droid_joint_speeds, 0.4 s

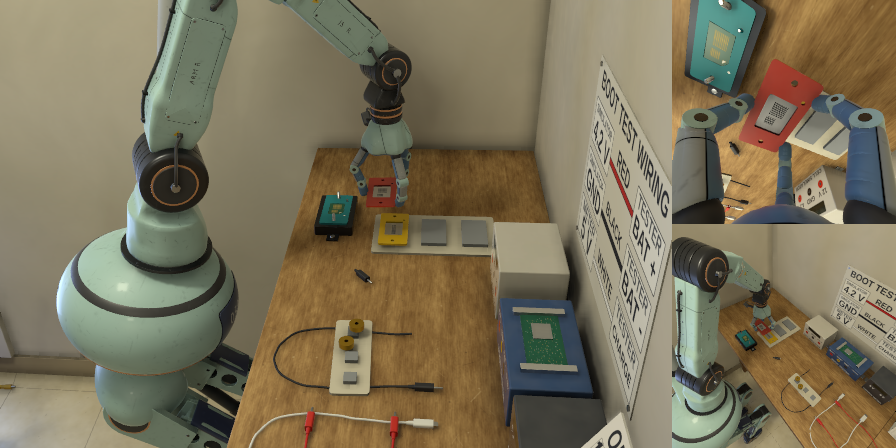R joints -21 5 121 -6 43 31, 341 132 87, 1 0 -100, 100 -10 1, 74, tips 0 -45 148, 37 21 147, -39 25 147. Torso joints 165. Camera 324 -1143 811, -6 85 -53, 100 4 -4

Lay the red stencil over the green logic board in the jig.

[-0.40, -0.19, 0.51, -0.11, -0.28, 0.54, 0.59, 0.000, 0.000, 0.000, 0.000, 0.000, 0.000, 0.000, 0.000, 0.000, 0.000]
